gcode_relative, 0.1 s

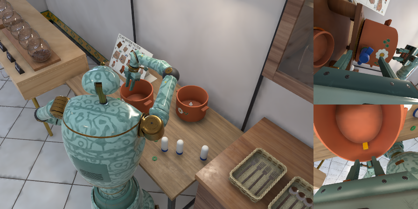R 475 39 305, -28 20 -94, -57 -82 0, 36. L 384 100 145, 83 -56 0, 3 4 100, 78. Base. Camera -667 -493 1429, 66 20 -72, 28 -96 -1

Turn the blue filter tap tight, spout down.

T2 G91 G1 X0.0 Y0.0 Z0.0 A0.1 B0.1 C0.0 S78.0
